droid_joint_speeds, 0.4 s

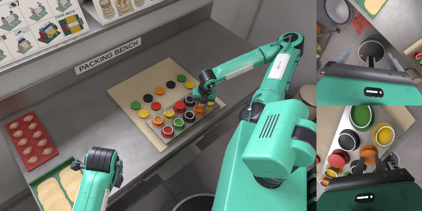R joints 49 107 -71 138 -98 68 -70, 293 -459 72, 0 -1 -100, -96 -26 0, 32. L joints 101 39 -84 116 -76 98 -102, 481 137 261, 0 0 -100, 0 -100 0, 110. Torso joints 641. Base. Camera 261 348 1083, 19 -57 -80, -94 -35 3

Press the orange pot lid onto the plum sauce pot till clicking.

[0.08, 0.09, 0.16, -0.08, 0.26, 0.12, -0.21, 0.52, 0.00, 0.01, 0.00, 0.02, 0.00, 0.00, 0.00, 0.00, 0.000, 0.000, 0.000, 0.000]
